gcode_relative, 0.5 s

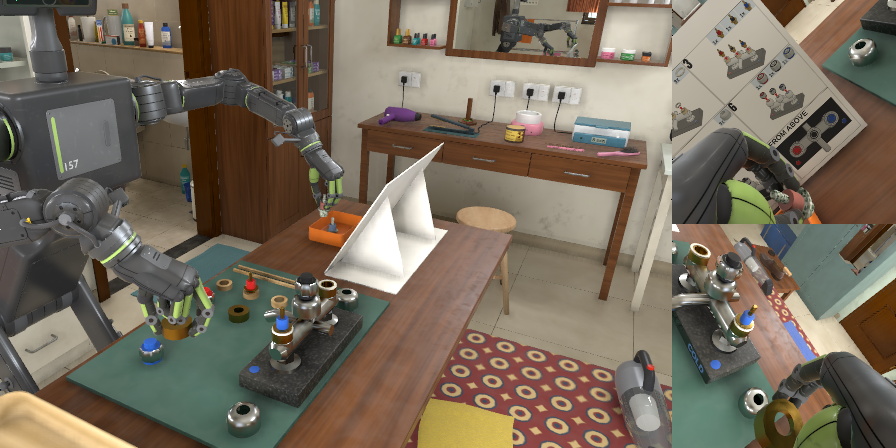R 566 -254 190, 1 1 -100, 86 52 1, 36, tips 14 21 124, 24 73 126, 7 72 125, -10 43 56, -22 42 51. L 438 430 133, -1 -1 -100, -99 15 1, 12, tips 15 -33 124, 24 -60 125, 6 -60 125, -10 -43 56, -22 -42 51. Base. Camera 1076 -746 652, -42 82 -40, 88 47 3

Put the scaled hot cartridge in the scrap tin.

T1 G91 G1 X0.1 Y0.3 Z0.0 A-0.1 B0.0 C0.0 S21.1
T2 G91 G1 X-4.0 Y103.7 Z-15.0 A-0.2 B0.3 C5.4 S0.0
T2 M100 (thumb) 0.0 2.3 1.1
T2 M100 (index) 0.6 -1.7 1.1
T2 M100 (middle) -0.7 -1.2 1.3
